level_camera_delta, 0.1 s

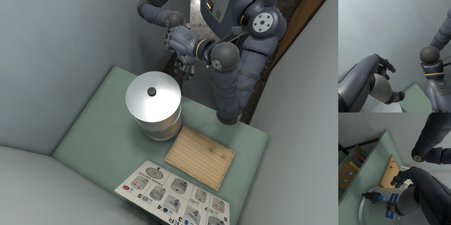R 7 795 476, -34 83 -44, 80 0 -61, 41, tips 15 19 124, 24 74 126, 6 75 126, -10 40 66, -22 39 60. L -13 566 453, -38 86 33, 65 50 -57, 35, tips 15 -12 125, 15 -81 126, 7 -44 74, -10 -41 66, -21 -39 60. Base. Camera 995, -6 94 34, 100 6 0

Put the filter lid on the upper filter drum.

done
